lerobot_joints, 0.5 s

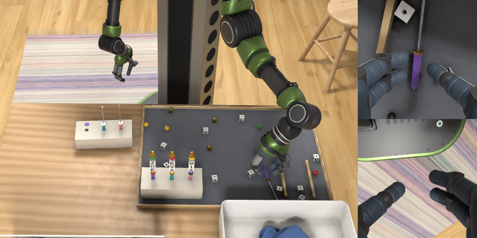R joints -21 -12 37 14 -64 10, 73 -198 548, 0 -1 -100, 100 0 0, 27, tips 0 -23 145, 12 22 147, -12 22 147. L joints 66 27 58 39 -95 77, 355 676 865, 0 0 -100, 80 -60 0, 21, tips 0 19 145, 12 -18 147, -12 -19 147. Torso joints 726. Base. Camera 1283 1043 2102, -54 -42 -73, -63 78 2
{"right_j1.pos": -20.5, "right_j2.pos": -12.1, "right_j3.pos": 36.8, "right_j4.pos": 14.1, "right_j5.pos": -63.5, "right_j6.pos": 9.6, "right_grip.pos": 22, "right_thumb_x.pos": 0.0, "right_thumb_y.pos": -22.9, "right_thumb_z.pos": 145.5, "right_index_x.pos": 11.5, "right_index_y.pos": 21.6, "right_index_z.pos": 146.7, "right_middle_x.pos": -11.5, "right_middle_y.pos": 21.6, "right_middle_z.pos": 146.7, "left_j1.pos": 66.2, "left_j2.pos": 26.9, "left_j3.pos": 58.5, "left_j4.pos": 38.7, "left_j5.pos": -94.7, "left_j6.pos": 76.6, "left_grip.pos": 17, "left_thumb_x.pos": 0.0, "left_thumb_y.pos": 19.4, "left_thumb_z.pos": 145.3, "left_index_x.pos": 11.5, "left_index_y.pos": -18.4, "left_index_z.pos": 146.8, "left_middle_x.pos": -11.5, "left_middle_y.pos": -18.6, "left_middle_z.pos": 146.8, "t1.pos": 726.2, "forward.pos": 0.0, "left.pos": 0.0, "turn_left.pos": 0.0}

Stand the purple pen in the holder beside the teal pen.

{"right_j1.pos": -20.5, "right_j2.pos": -12.1, "right_j3.pos": 36.8, "right_j4.pos": 14.2, "right_j5.pos": -63.5, "right_j6.pos": 9.6, "right_grip.pos": 22, "right_thumb_x.pos": 0.0, "right_thumb_y.pos": -23.1, "right_thumb_z.pos": 145.6, "right_index_x.pos": 11.5, "right_index_y.pos": 21.2, "right_index_z.pos": 147.1, "right_middle_x.pos": -11.5, "right_middle_y.pos": 21.2, "right_middle_z.pos": 147.1, "left_j1.pos": 66.2, "left_j2.pos": 28.0, "left_j3.pos": 53.1, "left_j4.pos": 38.5, "left_j5.pos": -91.3, "left_j6.pos": 73.9, "left_grip.pos": 16, "left_thumb_x.pos": 0.0, "left_thumb_y.pos": 19.5, "left_thumb_z.pos": 145.2, "left_index_x.pos": 11.5, "left_index_y.pos": -17.6, "left_index_z.pos": 146.8, "left_middle_x.pos": -11.5, "left_middle_y.pos": -19.2, "left_middle_z.pos": 146.7, "t1.pos": 726.2, "forward.pos": -0.1, "left.pos": -0.2, "turn_left.pos": 0.0}
